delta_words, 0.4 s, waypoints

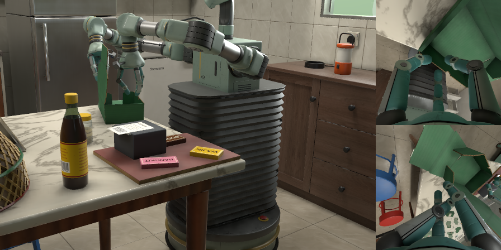R -365 335 1900, 18 86 -47, 31 -50 -81, 30, tips 0 34 130, 13 12 155, -15 8 156. L -193 340 1640, 7 100 6, -100 7 0, 30, tips 0 23 147, 20 -12 146, -20 -12 146. Base. Camera 453, 1 27 96, 100 -2 0

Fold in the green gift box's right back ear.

R right 0t500500500i500500500m500500500 L right 10 down 5 away 29 tipnear 1 cw 29 tipleft 3 open 1t500500500i500500500m500500500 B500500500
